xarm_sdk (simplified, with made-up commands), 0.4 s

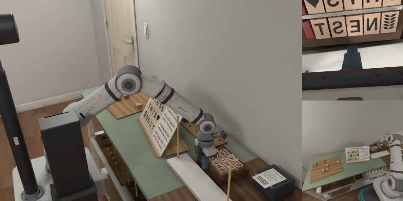R -208 -573 50, -1 0 -100, -100 4 1, 0. Base. Camera -1149 73 978, 82 -35 -46, -42 -91 -5
arm.set_servo_cartesian([-207.9, -572.8, 49.7, 179.6, 0.3, -92.4])
arm.set_gripper_position(0)
base.move(0.0, 0.0, 0.0)

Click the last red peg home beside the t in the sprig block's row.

arm.set_servo_cartesian([-208.0, -579.3, 38.3, 179.6, 0.2, -92.4])
base.move(-0.2, 0.0, 0.0)
